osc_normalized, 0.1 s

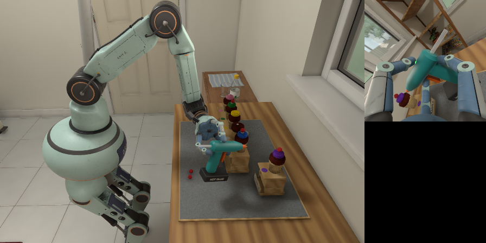R 433 -242 979, 27 -96 -3, -25 -4 -97, 53, tips 0 -31 146, 31 17 146, -31 19 147. Base. Camera 305 -843 1487, 1 83 -56, 100 -3 -3

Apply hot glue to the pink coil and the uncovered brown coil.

[-0.039, -0.102, -0.137, 0.018, -0.109, -0.141, 0.47, 0.000, 0.000, 0.000, 0.000, 0.000, 0.000, 0.000, 0.000, 0.000, 0.000, 0.000, 0.000]
